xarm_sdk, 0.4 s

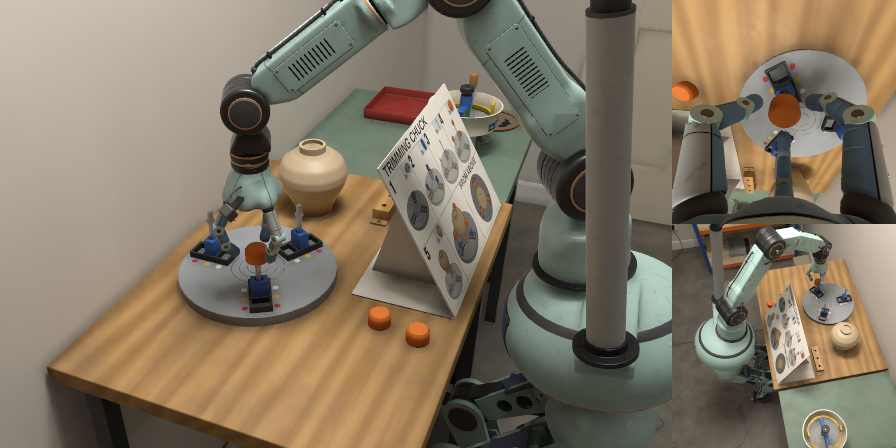R 443 211 132, 0 0 -100, 91 -41 0, 55, tips 0 -36 146, 31 18 146, -31 18 146. Base. Camera -48 1036 766, 33 -78 -53, -92 -39 0
arm.set_servo_cartesian([442.6, 210.7, 132.5, -179.8, -0.1, 65.8])
arm.set_gripper_position(330)
arm.move_thumb(0.0, -35.6, 146.5)
arm.move_index(30.7, 18.0, 146.2)
arm.move_middle(-30.7, 17.9, 146.0)
base.move(0.0, 0.0, 0.0)

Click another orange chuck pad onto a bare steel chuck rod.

arm.set_servo_cartesian([381.6, 200.4, 154.9, -179.2, 1.2, 65.8])
arm.set_gripper_position(332)
arm.move_thumb(0.0, -35.5, 145.7)
arm.move_index(31.1, 18.0, 146.3)
arm.move_middle(-30.9, 18.1, 146.1)
